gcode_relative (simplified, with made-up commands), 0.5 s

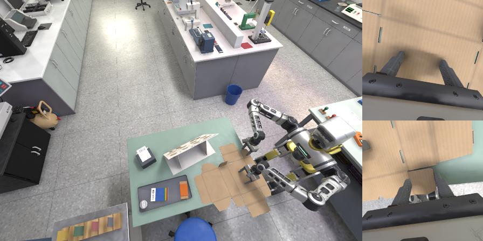R 408 -169 42, 26 11 -96, -3 -99 -12, 52. L 522 3 18, 39 -1 -92, -2 -100 0, 80. Base. Camera 1051 133 1241, -17 -53 -83, -95 32 -1

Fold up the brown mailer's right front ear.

T1 G91 G1 X-0.7 Y-6.2 Z24.6 A5.6 B0.0 C0.1 S50.2
T2 G91 G1 X0.0 Y0.0 Z0.0 A0.0 B0.0 C0.0 S79.9
